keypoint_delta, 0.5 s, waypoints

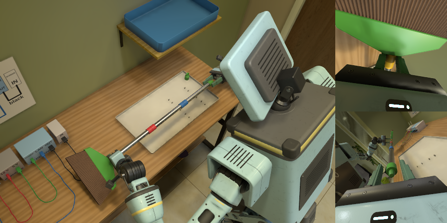R 287 1125 997, -71 -2 -71, -62 49 61, 48. L -165 1117 543, -50 68 54, -47 -74 48, 26. Base. Camera 1285, 5 81 58, 100 -6 0

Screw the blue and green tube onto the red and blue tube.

R511500511499504500499502502 L499499498515519490491481515 B500500500
